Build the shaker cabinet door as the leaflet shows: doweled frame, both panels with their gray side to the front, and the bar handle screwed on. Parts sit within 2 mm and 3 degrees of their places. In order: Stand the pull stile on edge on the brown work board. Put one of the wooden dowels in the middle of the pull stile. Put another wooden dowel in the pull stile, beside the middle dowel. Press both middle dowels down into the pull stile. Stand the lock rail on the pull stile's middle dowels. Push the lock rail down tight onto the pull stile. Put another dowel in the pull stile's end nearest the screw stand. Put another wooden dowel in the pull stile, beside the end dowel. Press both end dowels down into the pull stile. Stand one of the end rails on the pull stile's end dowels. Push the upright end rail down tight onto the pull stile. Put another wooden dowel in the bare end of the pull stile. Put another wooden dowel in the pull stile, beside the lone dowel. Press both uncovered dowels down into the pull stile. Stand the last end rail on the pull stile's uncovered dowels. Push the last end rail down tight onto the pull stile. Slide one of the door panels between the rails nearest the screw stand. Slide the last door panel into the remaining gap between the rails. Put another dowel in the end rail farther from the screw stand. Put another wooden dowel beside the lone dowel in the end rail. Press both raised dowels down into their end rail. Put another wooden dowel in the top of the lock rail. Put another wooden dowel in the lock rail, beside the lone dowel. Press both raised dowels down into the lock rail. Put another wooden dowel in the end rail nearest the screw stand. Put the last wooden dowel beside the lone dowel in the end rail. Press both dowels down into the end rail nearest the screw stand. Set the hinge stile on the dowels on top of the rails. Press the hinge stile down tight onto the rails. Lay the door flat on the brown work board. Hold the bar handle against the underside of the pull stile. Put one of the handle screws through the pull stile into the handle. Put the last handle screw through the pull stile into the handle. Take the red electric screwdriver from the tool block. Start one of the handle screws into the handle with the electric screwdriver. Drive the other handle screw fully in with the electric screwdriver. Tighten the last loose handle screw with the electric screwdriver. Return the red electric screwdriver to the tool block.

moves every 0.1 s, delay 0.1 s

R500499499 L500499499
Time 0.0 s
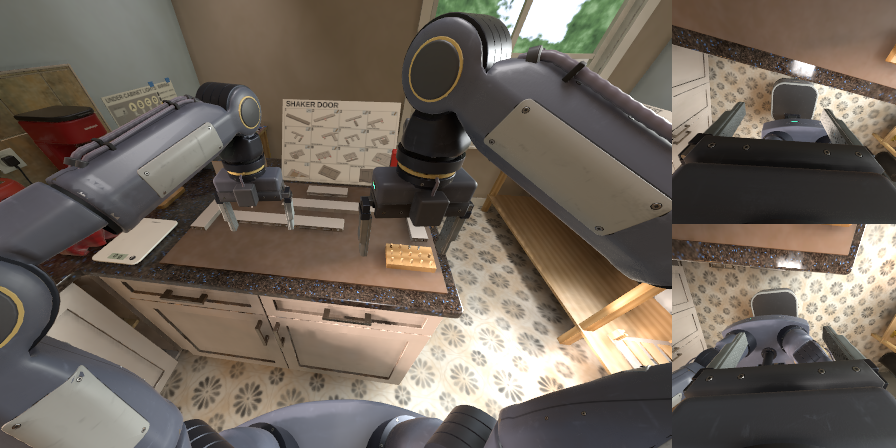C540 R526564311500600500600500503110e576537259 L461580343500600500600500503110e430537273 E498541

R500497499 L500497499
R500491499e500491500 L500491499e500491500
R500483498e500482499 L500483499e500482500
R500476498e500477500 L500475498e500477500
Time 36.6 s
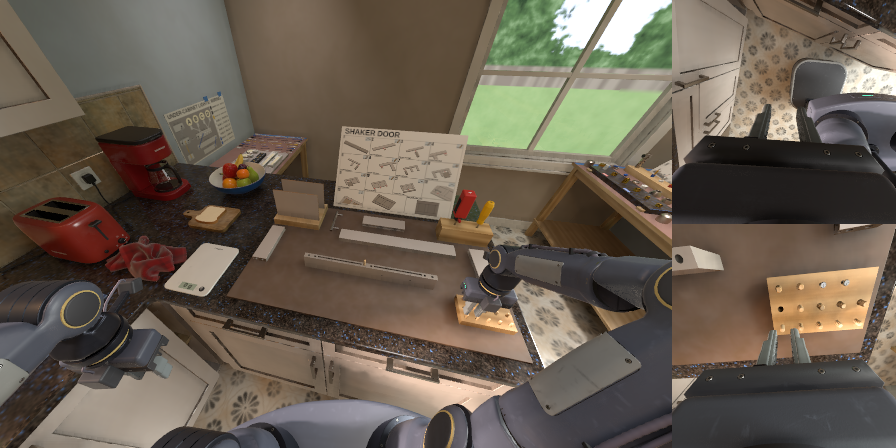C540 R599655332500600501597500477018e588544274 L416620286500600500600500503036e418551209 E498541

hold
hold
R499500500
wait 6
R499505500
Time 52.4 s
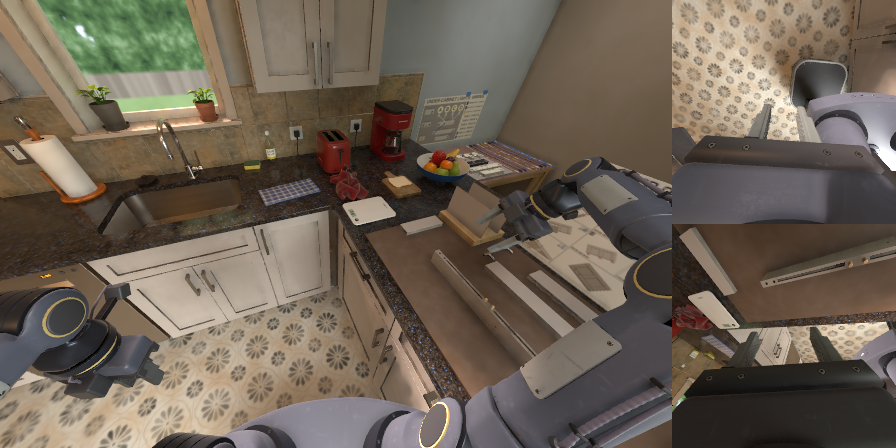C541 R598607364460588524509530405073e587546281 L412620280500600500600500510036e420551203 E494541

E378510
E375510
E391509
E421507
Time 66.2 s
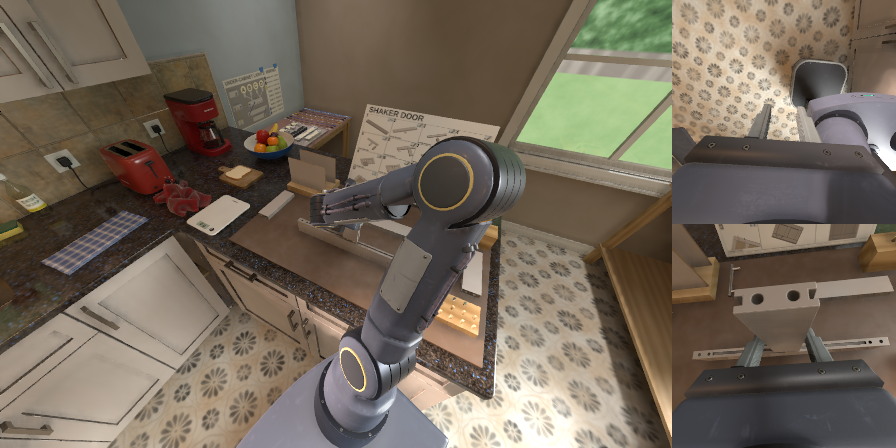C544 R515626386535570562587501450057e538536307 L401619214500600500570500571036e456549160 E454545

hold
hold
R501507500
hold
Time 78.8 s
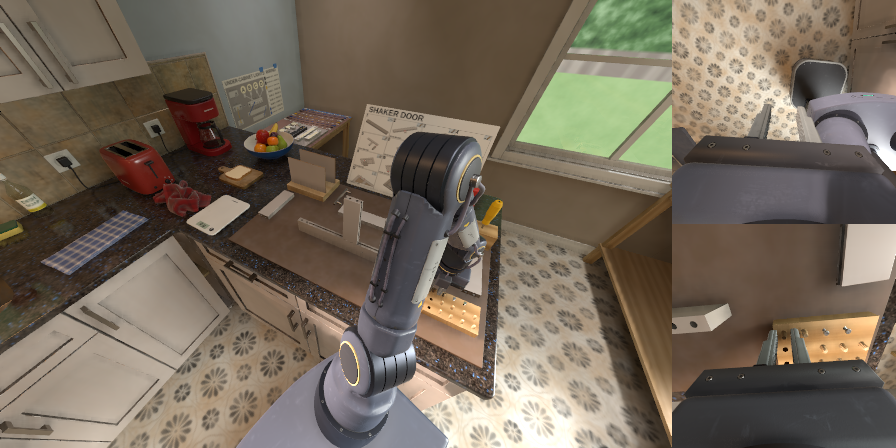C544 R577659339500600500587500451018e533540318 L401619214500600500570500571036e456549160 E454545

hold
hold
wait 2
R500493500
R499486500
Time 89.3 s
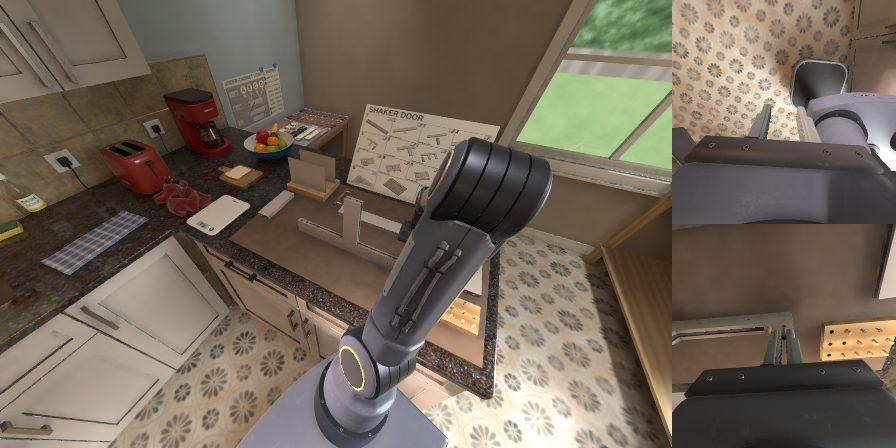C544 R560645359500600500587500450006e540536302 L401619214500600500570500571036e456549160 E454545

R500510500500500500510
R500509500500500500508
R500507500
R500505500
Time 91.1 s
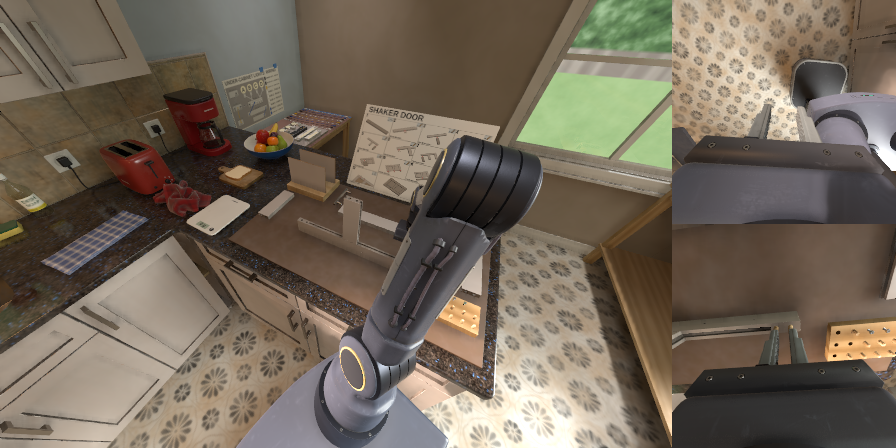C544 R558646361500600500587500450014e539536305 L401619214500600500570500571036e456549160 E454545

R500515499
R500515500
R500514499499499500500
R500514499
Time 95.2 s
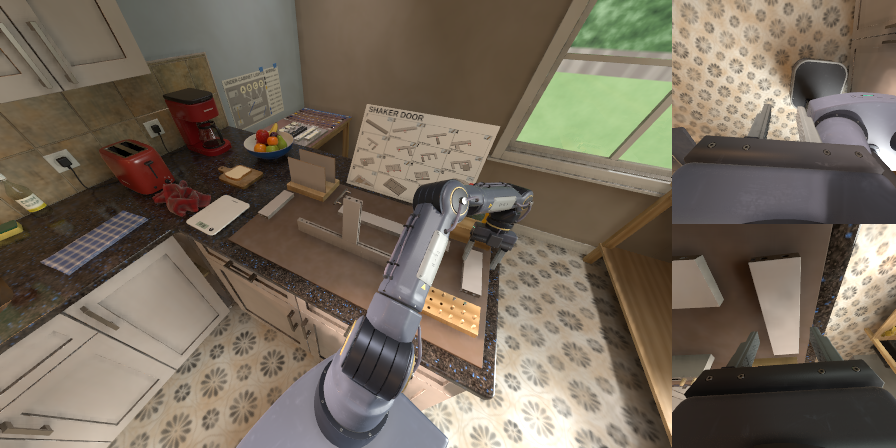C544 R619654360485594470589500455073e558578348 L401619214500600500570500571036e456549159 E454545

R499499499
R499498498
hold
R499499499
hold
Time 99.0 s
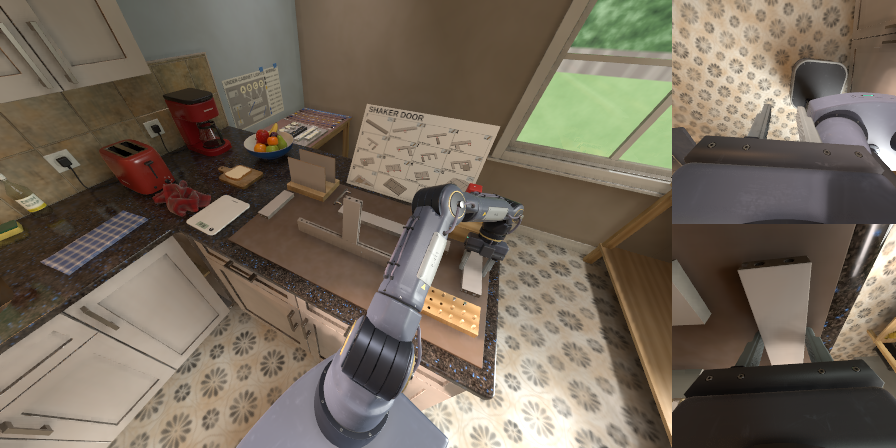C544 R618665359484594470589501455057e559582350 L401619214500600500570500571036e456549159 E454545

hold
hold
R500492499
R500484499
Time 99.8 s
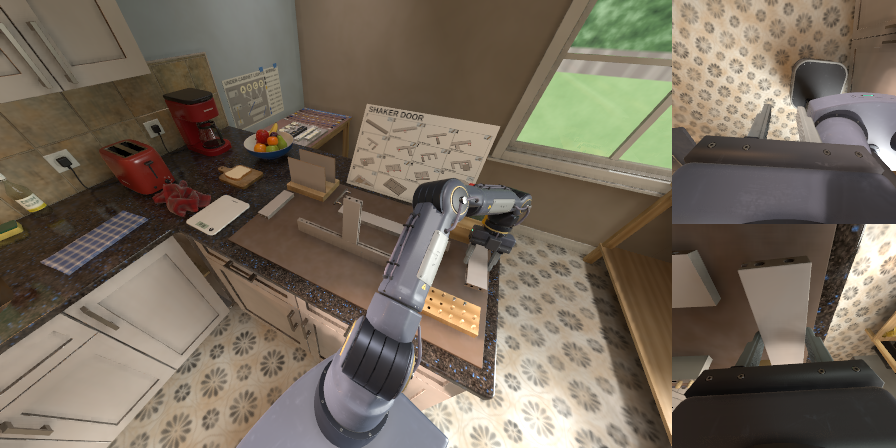C544 R618654359485595471589500455057e558577347 L401619214500600500570500571036e456549159 E454545

R499458487513500494500e480457478
R499456485515500492500
R499456484515501492500
R499456484516501492500
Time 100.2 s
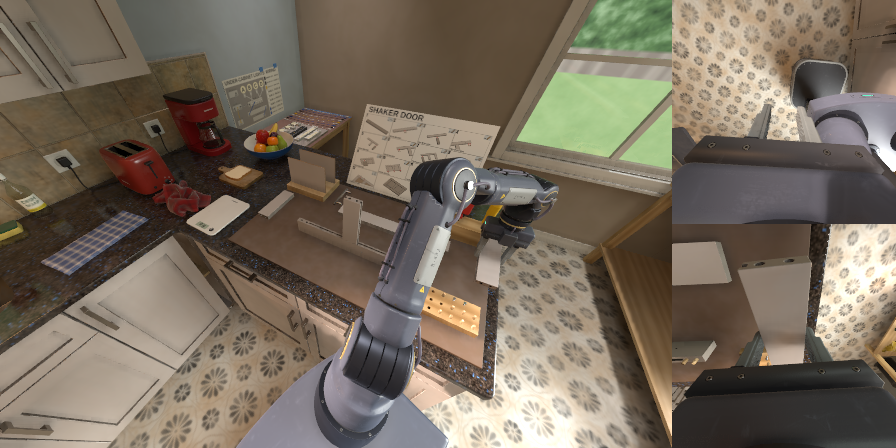C544 R617637354495599490589500455057e550560338 L401619214500600500570500571036e456549159 E454545

R499456484516501492500
R499456485516500492500
R499456485515500492500
R499455485515501492500
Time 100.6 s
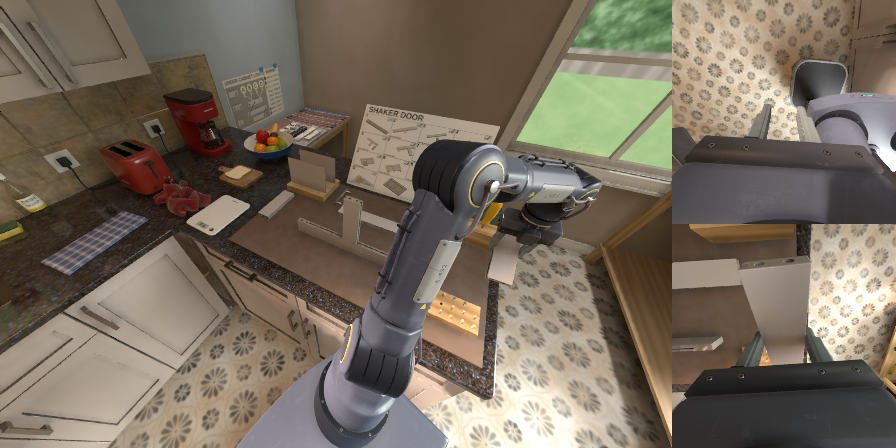C544 R617619347507599513589500454057e542543319 L401619214500600500570500571036e456549160 E454545

R499456485515501492500
R499459486515500492500
R499469489511500494500
R499480493507500497500
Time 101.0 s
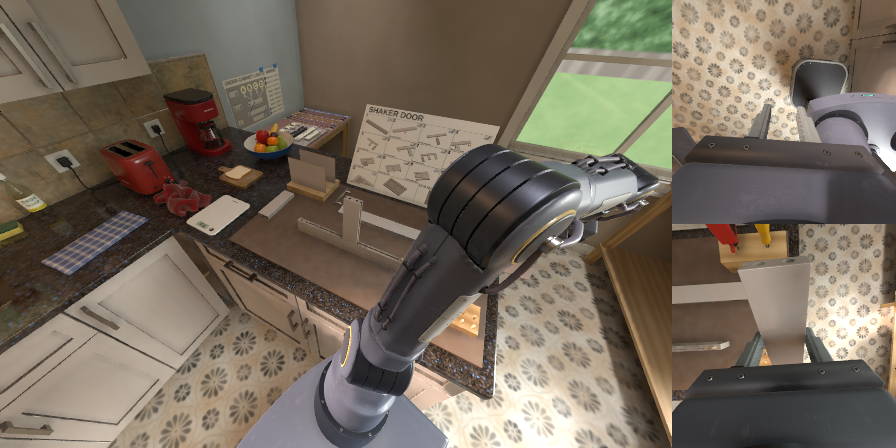C544 R617602342519592533588499453057e537533293 L401619214500600500570500571036e456549160 E454545

R500490498
R500496500501500499500
hold
hold
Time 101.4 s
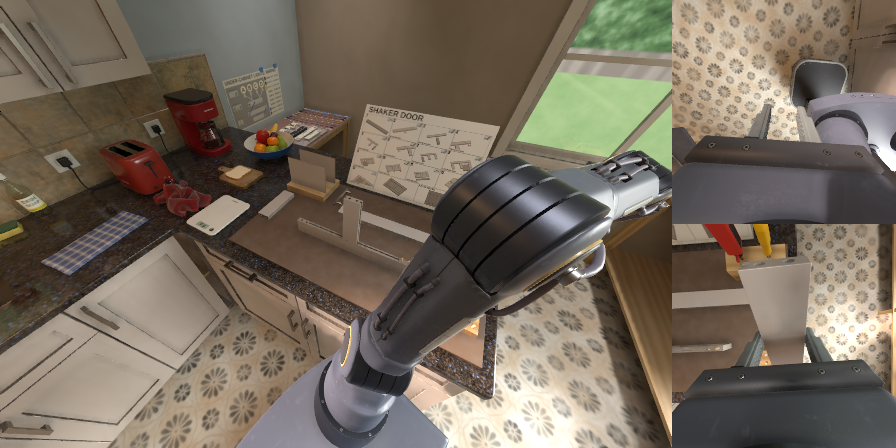C544 R617598340521591537588499453057e536533285 L401619214500600500570500571036e456549160 E454545

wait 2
R499500500
R499500501
hold
R500500500
hold
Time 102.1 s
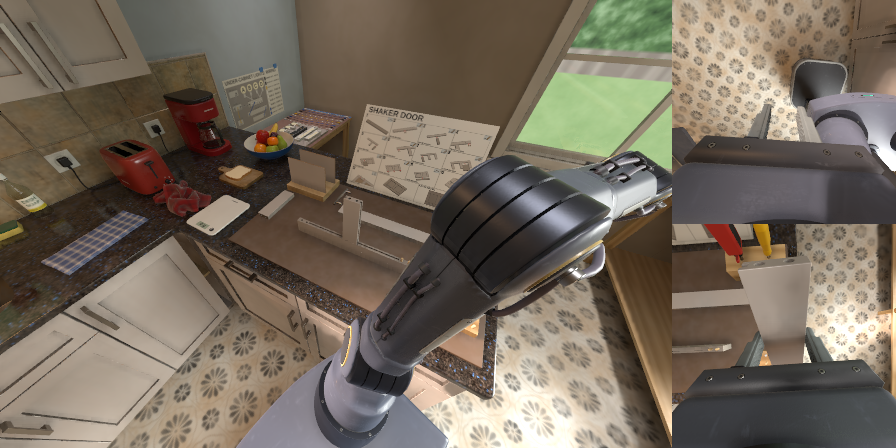C544 R617599341521591537588499453057e535533285 L401619214500600500570500571036e456549160 E454545

hold
B503500500
B511502500
B523504500
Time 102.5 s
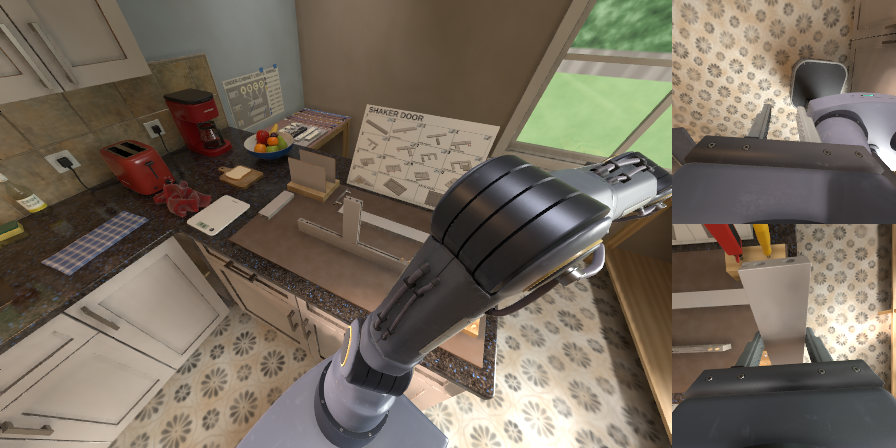C544 R617599341521591537588499453057e535533286 L400619214500600500570500571036e456549160 E454545

B536505500
B547507500
B555508499
B561509499
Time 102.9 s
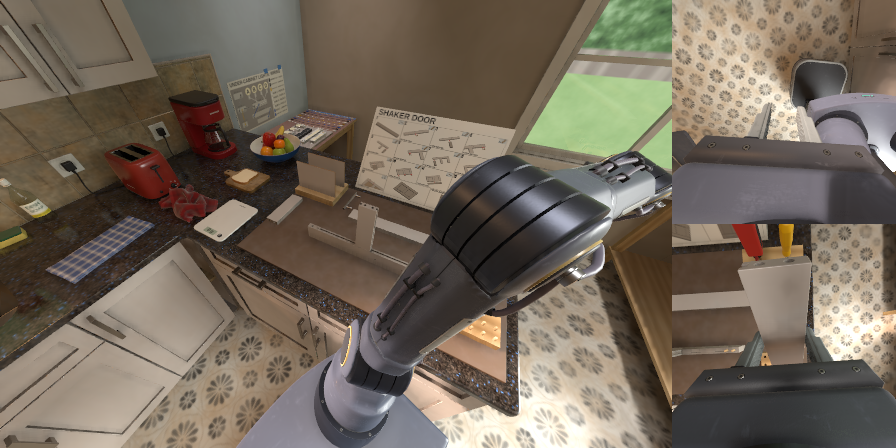C544 R617599341521591537588499453057e537533284 L400619214500600500570500571036e457549158 E454545

B566510500
B566510500
B566510500
B560509500
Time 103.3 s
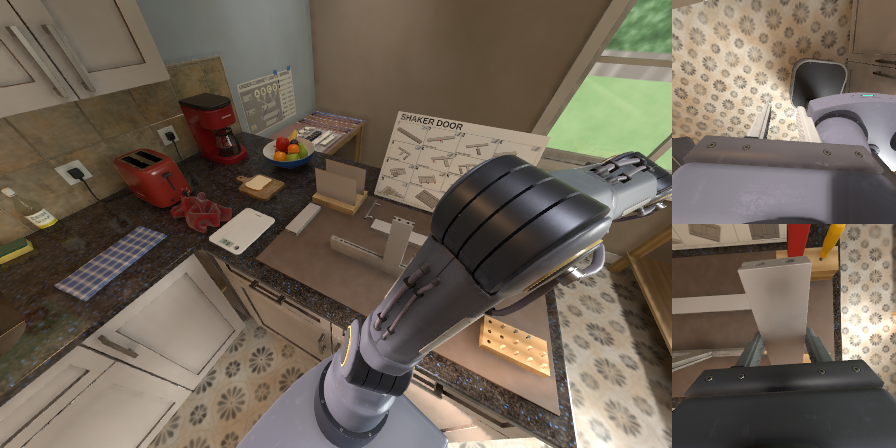C544 R617599340521591537588499453057e539533283 L401619214500600500570500571036e459549157 E454545

B555508500
B546507499
B536505499
B524504500
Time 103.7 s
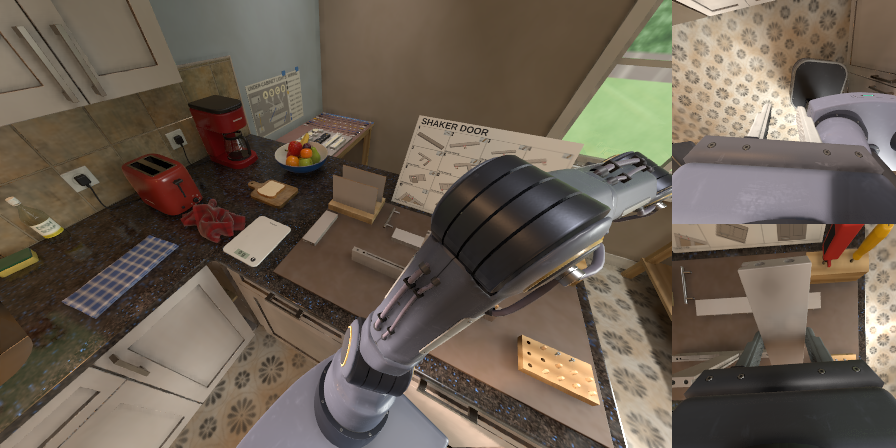C544 R617599340521591537588498453057e538533284 L401619214500600500570500571036e458549158 E454545

B511502500
hold
hold
hold
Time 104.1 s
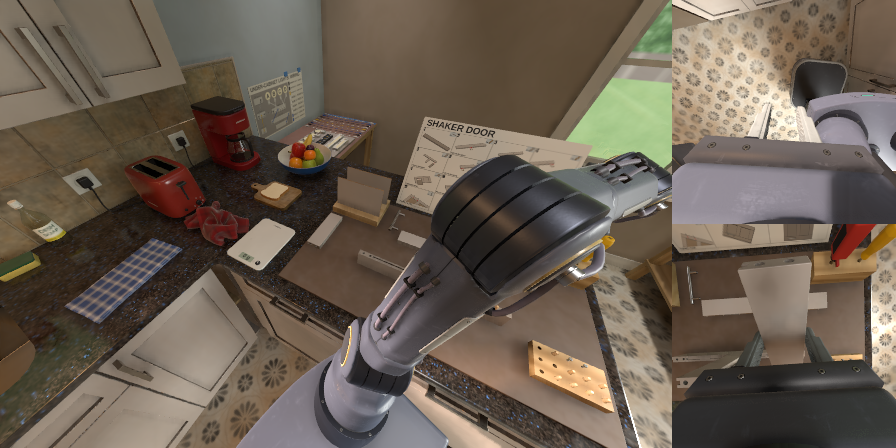C544 R617599340521591537588499453057e536533286 L401619214500600500570500571036e456550160 E454545

hold
hold
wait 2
E493500
E471500
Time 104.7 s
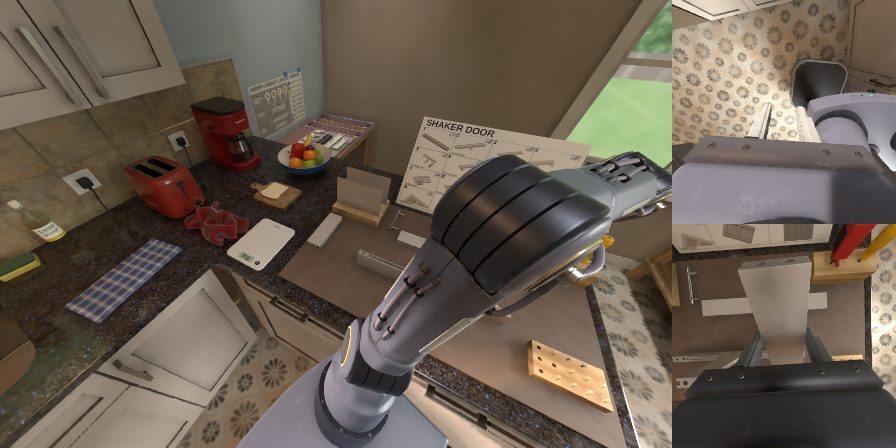C544 R617599341521591537588499453057e536533285 L401619214500600500570500571036e456549160 E454545

E440500
E413500
E404500
E418500
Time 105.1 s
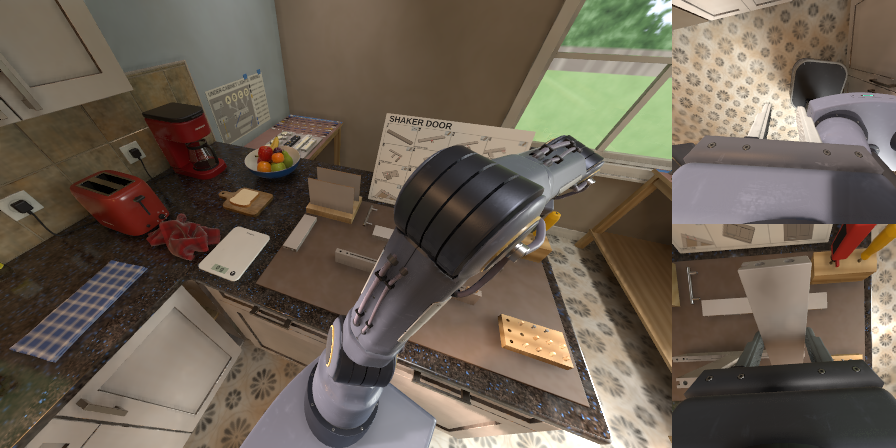C544 R595599361514591540596499470057e525533291 L406619196500600500556500583036e470549153 E443545

E448500
hold
hold
hold
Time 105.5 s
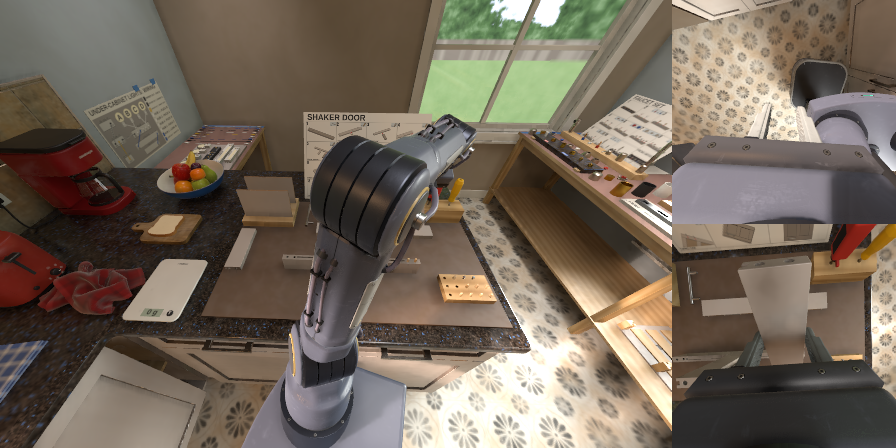C544 R555599382502591542600499498057e507533296 L419619171500600500531500595036e493549148 E427545

hold
hold
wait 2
Re493500505
Re488499509
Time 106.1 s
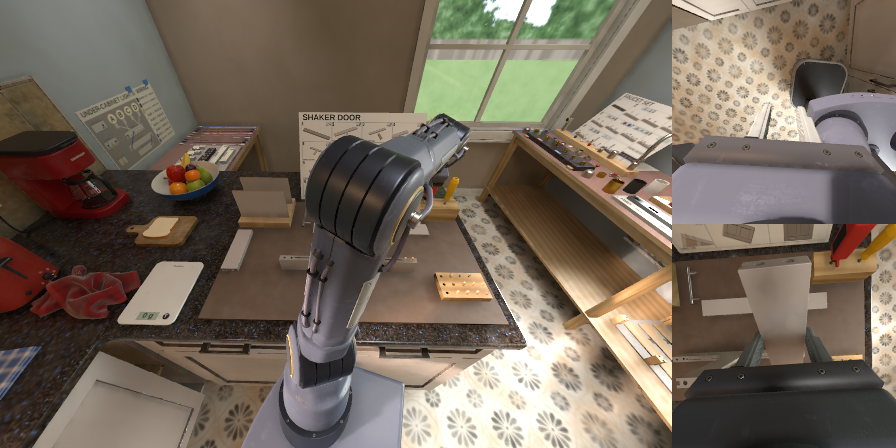C544 R554599383501591542600499499057e507533296 L420619170500600500530500596036e494549148 E427545

Re488499510
Re490500509
Re491501508
Re492501507
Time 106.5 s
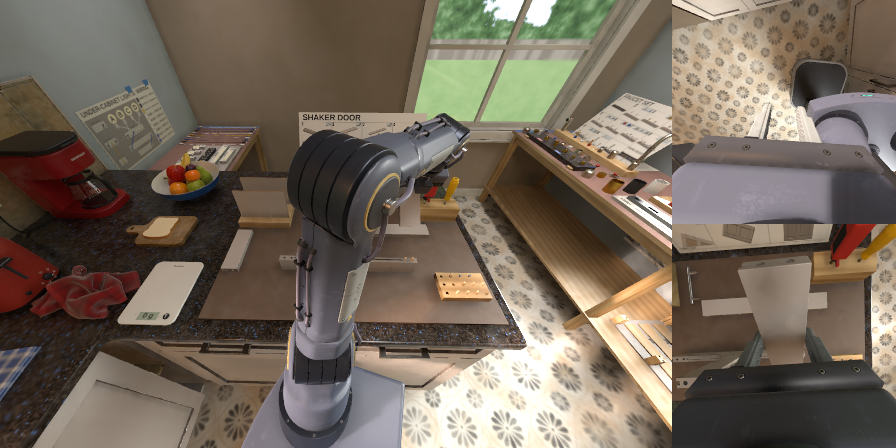C544 R554599383501591542600499499057e502532300 L420619170500600500530500596036e494549148 E427545

Re492500507
hold
Re494501506
hold
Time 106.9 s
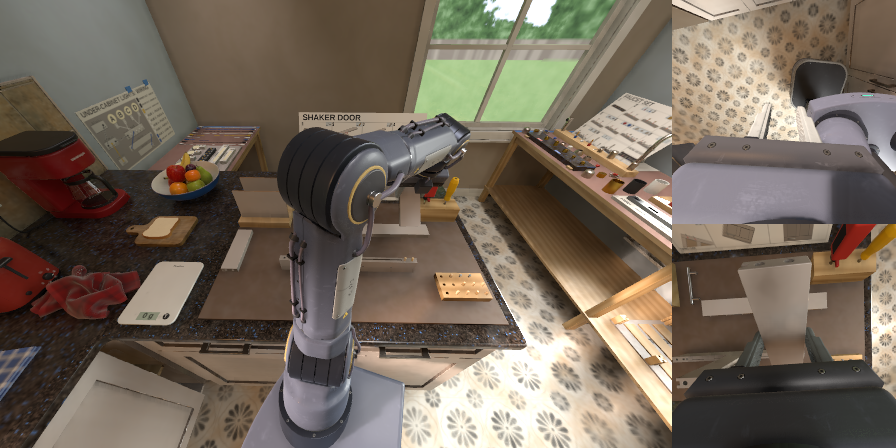C544 R554599383501591542600499499057e499533302 L420619170500600500530500596036e494549148 E427545

R500500499502500500500e494501504
R501501498504499501500
R504504495509498501500
R505507493514496502500
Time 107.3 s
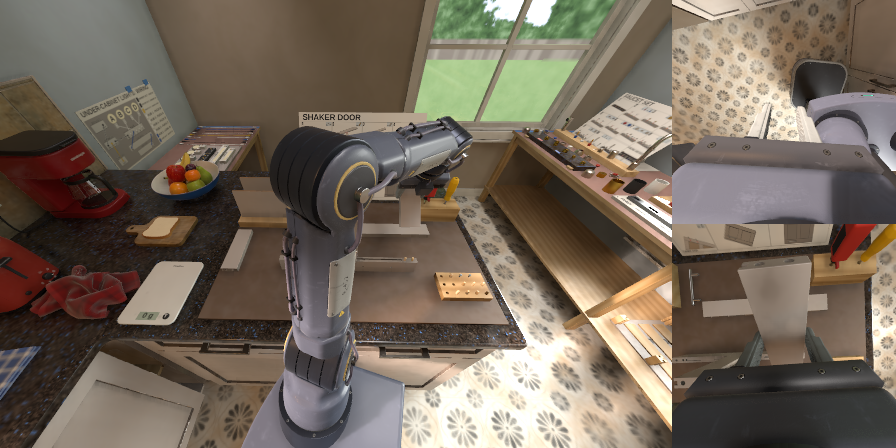C544 R554599382500589546600500500057e497533304 L420619170500600500530500596036e494549148 E427545

R506509490517497502500
R507509488518498502500
R507509487519499501500
R507510485519500501500
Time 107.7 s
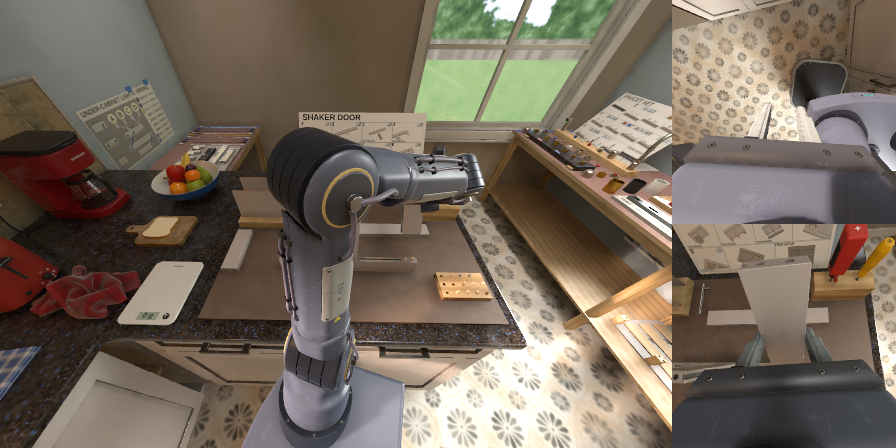C544 R557603378496575566600502504057e496532302 L420619170500600500530500596036e494549148 E427545

R506511484518501500500
R505513483518502500500
R505514482519503500500
R505517480519504499500
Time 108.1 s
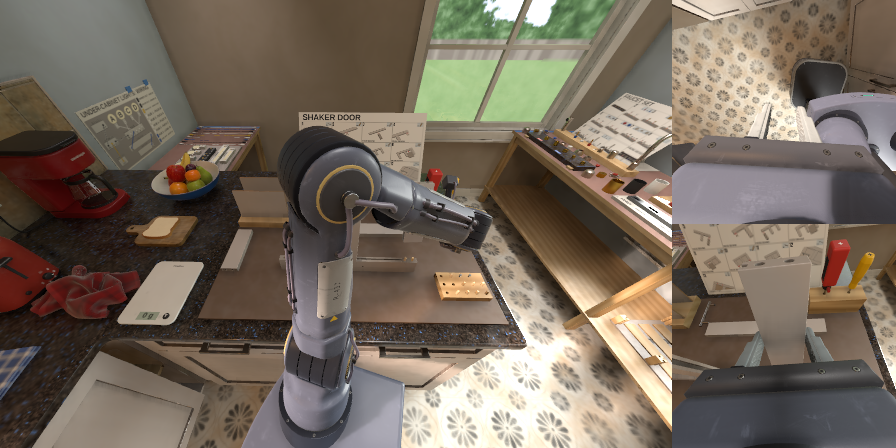C544 R559609371497554584600501502057e498533304 L420619170500600500530500596036e494549148 E427545

R504519483516504499500
R503523486512504499500
R502522491508502499500
R501519496
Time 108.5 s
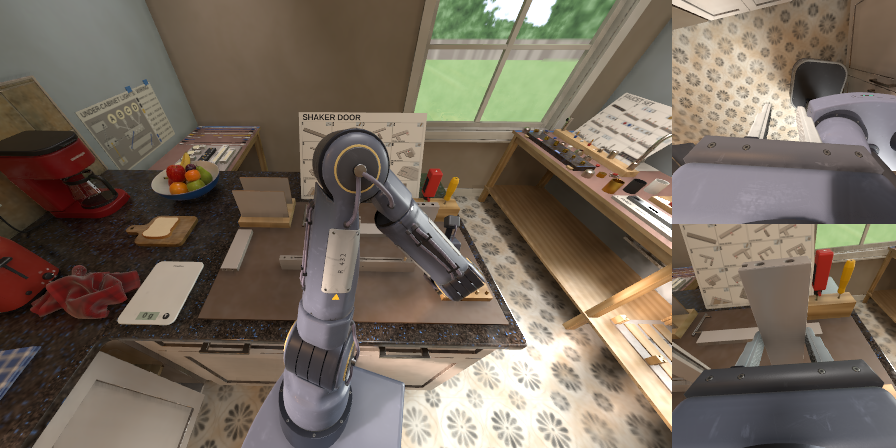C544 R561617364503536593600500497057e505540323 L420619170500600500530500596036e494549148 E427545

R499512499501500500500
R499505500
hold
hold
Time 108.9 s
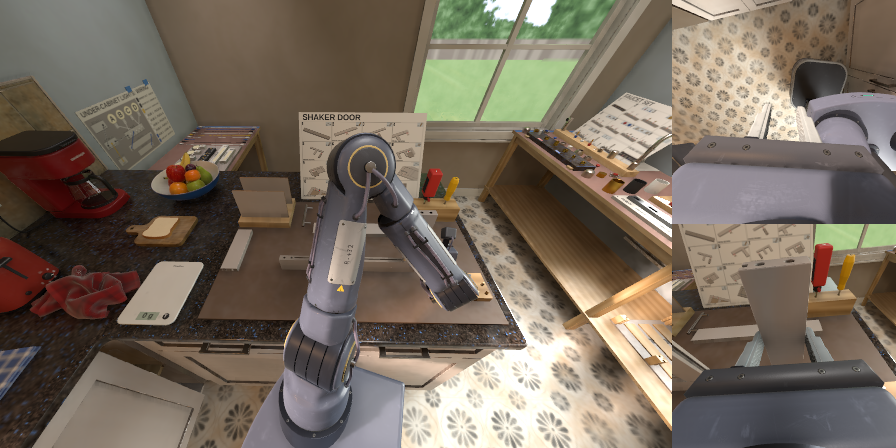C544 R561622364503534594600499497057e509546331 L420619170500600500530500596036e494549148 E427545

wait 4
R499505500
R499510500
R499512501
R499511500
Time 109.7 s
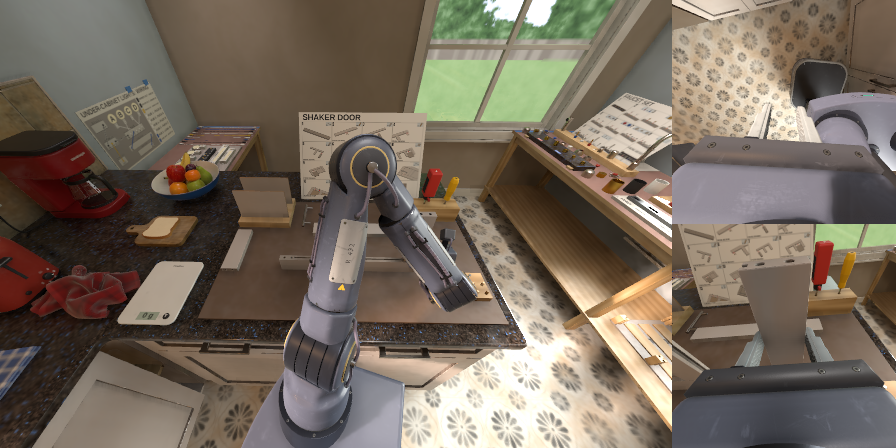C544 R561624364503534594600499497057e511547333 L420619170500600500530500596036e494549148 E427545

R499510500501500500500
R500509499
hold
R499507501498500500500
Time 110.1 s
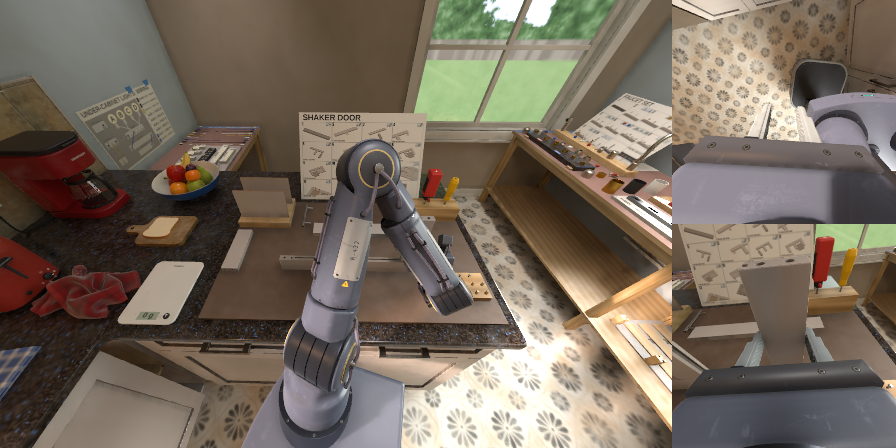C544 R561627364503532595600500497057e514551338 L420619170500600500530500596036e494549148 E427545

hold
hold
hold
R499503501
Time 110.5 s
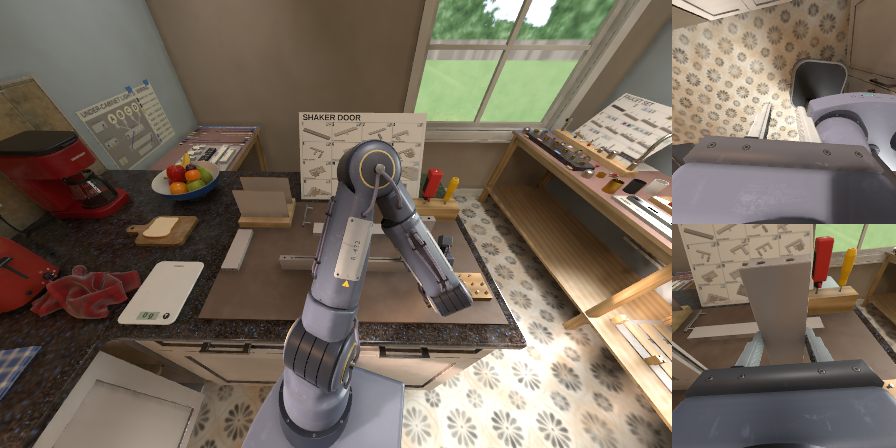C544 R561627364503532595600500497057e514551338 L420619170500600500530500596036e494549148 E427545

R499501501498500500518
hold
hold
hold
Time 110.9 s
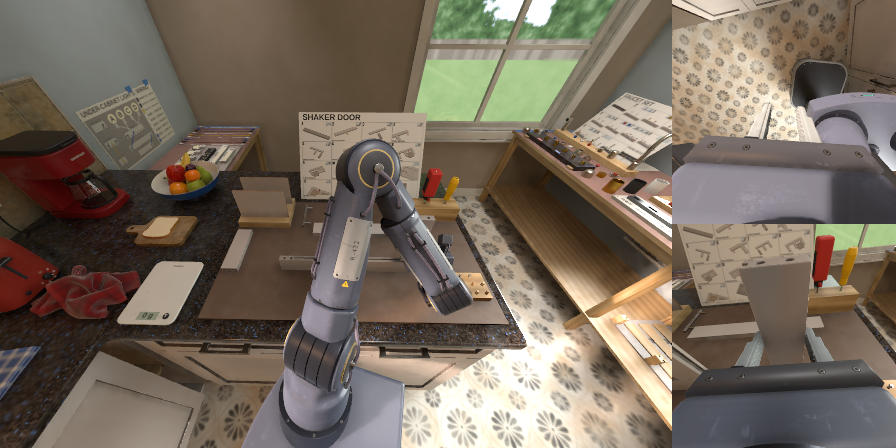C544 R561627364503533594600500497057e513551337 L420619170500600500530500596036e494549148 E427545

hold
R500499499
R500498498
R500494494
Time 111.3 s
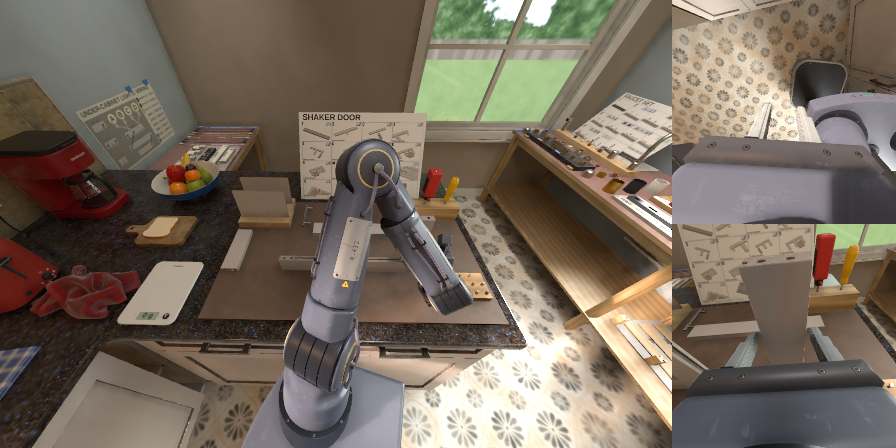C544 R561627364503534594600500497075e513551337 L420619170500600500530500596036e494549148 E427545

R499488488
R499479479
R499474472498500501500
R500480472492499502500
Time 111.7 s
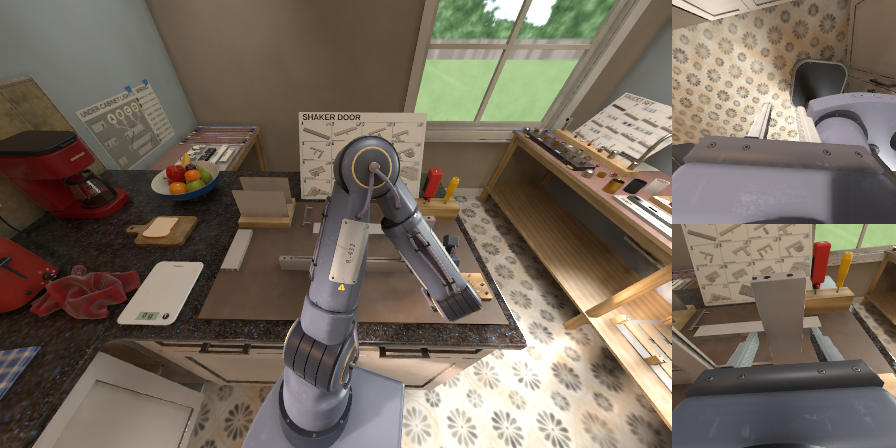C544 R561621358503534594600500497075e512547333 L420619170500600500530500596036e494549148 E427545

R503489476486497502500
R505494481483497502500
R506494483481497502460
R505490485480497503460
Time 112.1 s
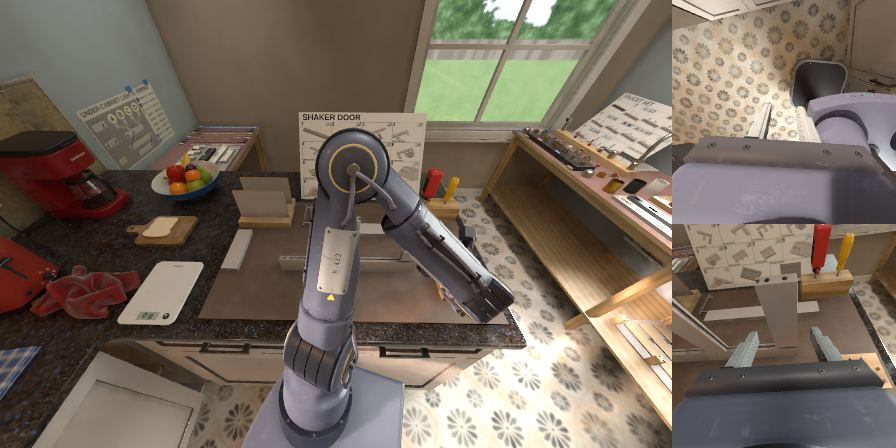C544 R562616348499552586600503499075e505540322 L420619170500600500530500596036e494549148 E427545

R506485487480498503460
R506481489481499502500
R506479491481499501464e488492475
R505477496481499501500
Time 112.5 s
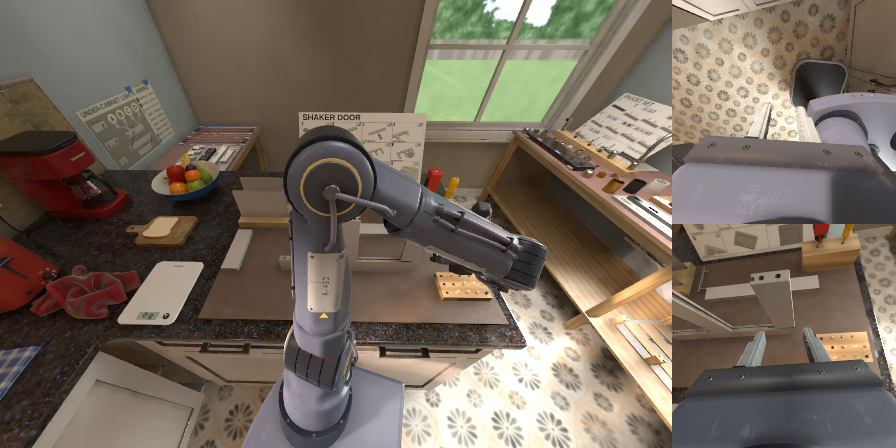C544 R565610343494573568600507501046e498534308 L420619170500600500530500596036e494549148 E427545

R505476500480499501500
R503477505480500500500
R500479509481500500500
R497481515481500499500
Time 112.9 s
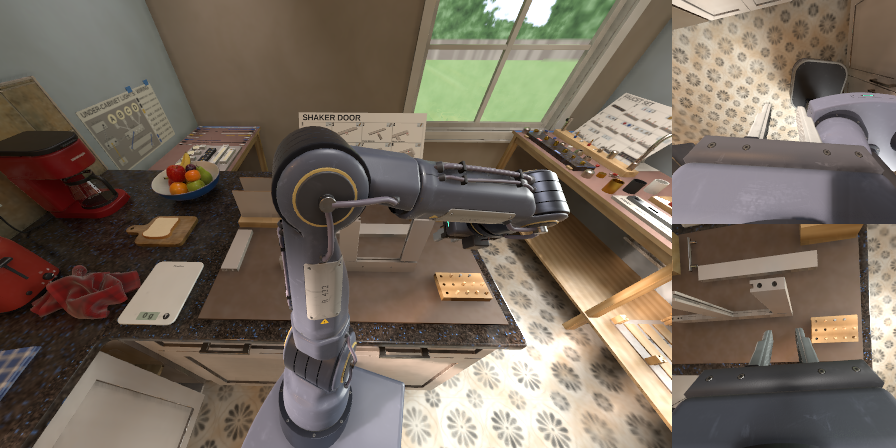C544 R566600343493589545600508500032e495533303 L420619170500600500530500596036e494549148 E427545

R495486521481500498500
R493492527481501497500
R491498530481501497500
R489505531483500497500
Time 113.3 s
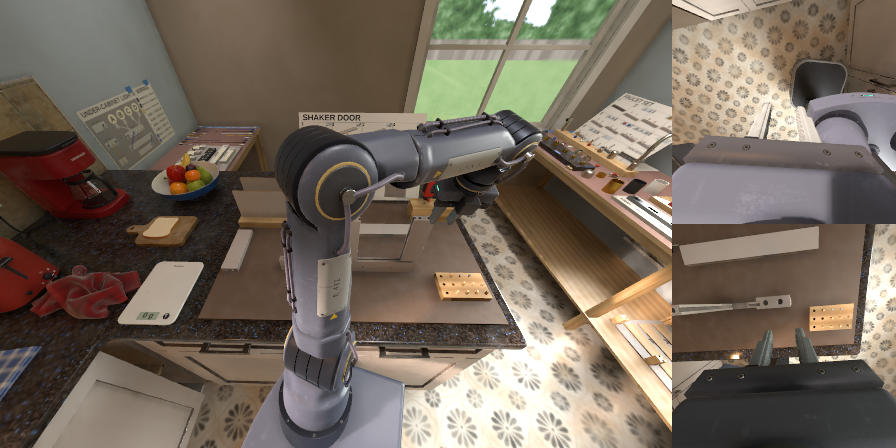C544 R564595353496598518600504497032e497533305 L420619170500600500530500596036e494549148 E427545

R489509529486500497500
R492513521491500498500
R496514510496500499500
R499509502
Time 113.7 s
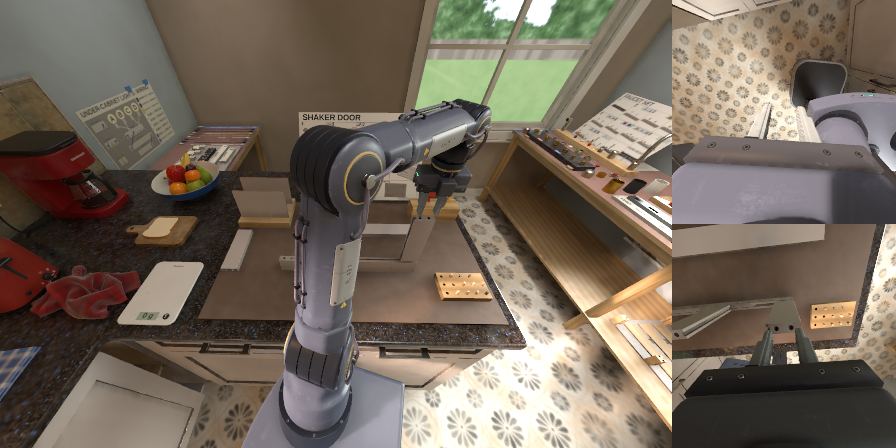C544 R561599363500600500600500497032e501535313 L420619170500600500530500596036e494549148 E427545

R499503499500500500500
hold
hold
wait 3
R500503500
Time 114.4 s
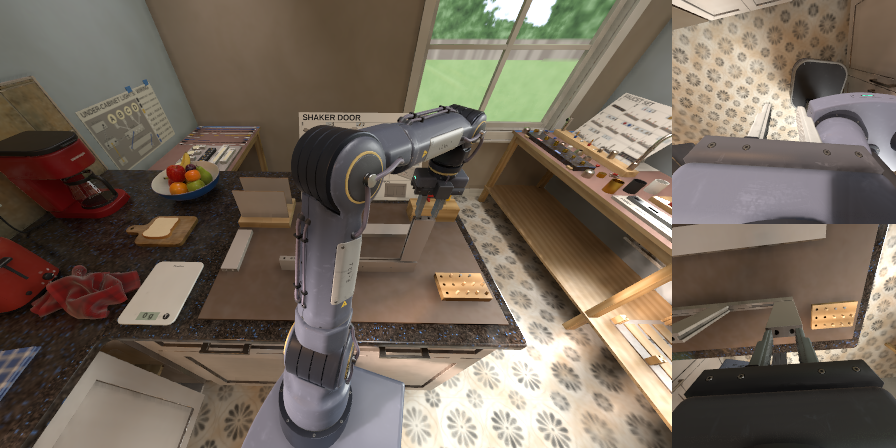C544 R561601363500600500600500497032e501536313 L420619170500600500530500596036e494549148 E427545

R500508500
R500512501
R499513501
R499513501
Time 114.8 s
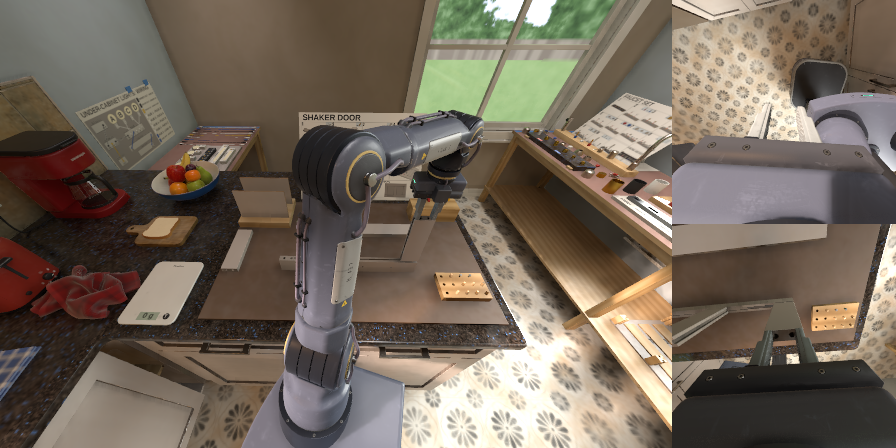C544 R561604363500600500600500497032e501536314 L420619170500600500530500596036e494549148 E427545

R500517501
R500517502
R500517502499500500500
R499518502
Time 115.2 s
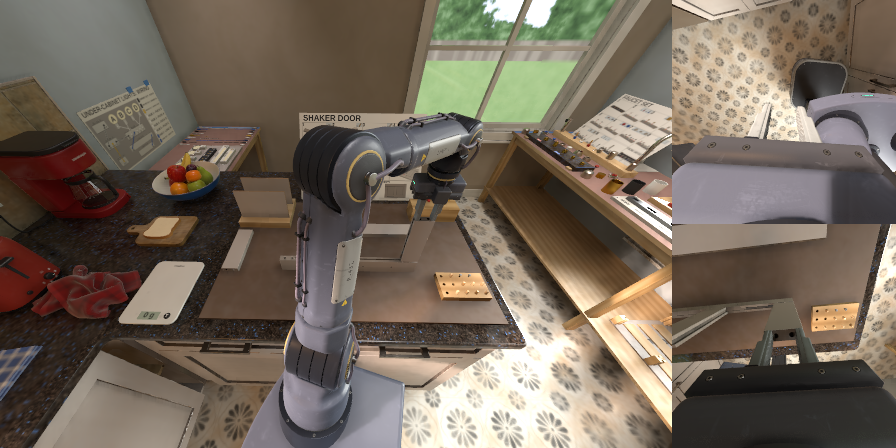C544 R562605364500600501600500496032e502536315 L420619171500600500530500596036e494549149 E427545

hold
R500519501
hold
R500519502
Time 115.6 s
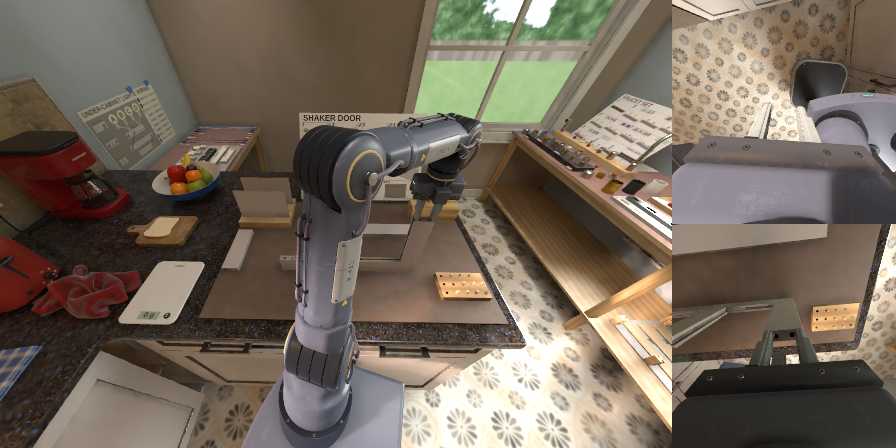C544 R562605364500600500600500497032e502536316 L420619171500600500530500596036e494549149 E427545

hold
hold
hold
R499519502
R499520502
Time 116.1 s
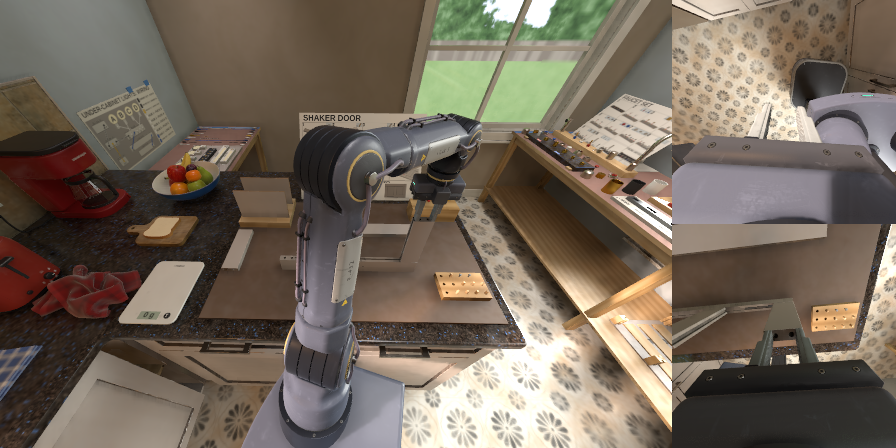C544 R562605364500600500600500496032e502536316 L420619171500600500530500596036e494549149 E427545

hold
hold
hold
R499520502
R499521502
